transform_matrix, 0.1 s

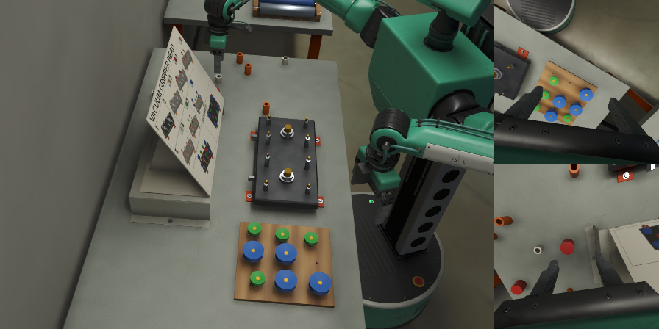R 586 -343 159, 0 0 -100, 37 93 0, 62. L 424 381 264, 0 0 -100, 0 100 0, 110. Base. Camera 945 1016 1151, -23 -65 -72, -96 28 5
right matrix: -0.931 0.366 0.000 0.586 0.366 0.931 0.001 -0.343 0.001 0.001 -1.000 0.159; gripper: 0.062
left matrix: -1.000 -0.001 -0.001 0.424 -0.001 1.000 -0.001 0.381 0.001 -0.001 -1.000 0.264; gripper: 0.110
base: 0.000 0.000 0.000

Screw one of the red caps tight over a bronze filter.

right matrix: -0.943 0.333 -0.001 0.593 0.333 0.943 0.001 -0.371 0.002 0.001 -1.000 0.116
left matrix: -1.000 -0.001 -0.001 0.424 -0.001 1.000 0.000 0.381 0.001 0.000 -1.000 0.264
base: 0.000 0.000 0.001
